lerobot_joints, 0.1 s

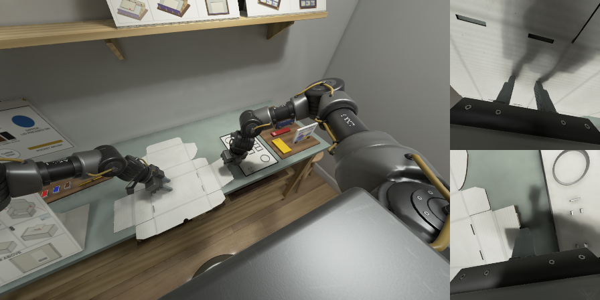R joints 87 40 -114 108 -50 -19 -27, 520 -239 40, 25 17 -95, 0 -99 -17, 0. L joints 86 18 -120 84 -35 8 69, 547 61 18, 0 -42 -91, 100 1 0, 40. Torso joints 777. Base. Head -25 48. Camera 117 -35 651, 61 -28 -74, -42 -91 0
{"right_j1.pos": 86.6, "right_j2.pos": 40.4, "right_j3.pos": -114.2, "right_j4.pos": 107.8, "right_j5.pos": -49.9, "right_j6.pos": -19.0, "right_j7.pos": -27.0, "right_grip.pos": 0, "left_j1.pos": 85.8, "left_j2.pos": 17.6, "left_j3.pos": -120.4, "left_j4.pos": 84.4, "left_j5.pos": -35.0, "left_j6.pos": 8.2, "left_j7.pos": 69.4, "left_grip.pos": 36, "t1.pos": 777.0, "forward.pos": 0.0, "left.pos": 0.0, "turn_left.pos": 0.0, "pan.pos": -24.8, "tilt.pos": 48.2}

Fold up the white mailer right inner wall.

{"right_j1.pos": 87.2, "right_j2.pos": 41.2, "right_j3.pos": -112.1, "right_j4.pos": 108.6, "right_j5.pos": -48.3, "right_j6.pos": -16.1, "right_j7.pos": -27.1, "right_grip.pos": 0, "left_j1.pos": 84.9, "left_j2.pos": 17.1, "left_j3.pos": -120.7, "left_j4.pos": 82.9, "left_j5.pos": -34.5, "left_j6.pos": 8.4, "left_j7.pos": 68.8, "left_grip.pos": 36, "t1.pos": 776.3, "forward.pos": 0.0, "left.pos": 0.0, "turn_left.pos": 0.0, "pan.pos": -24.8, "tilt.pos": 48.2}
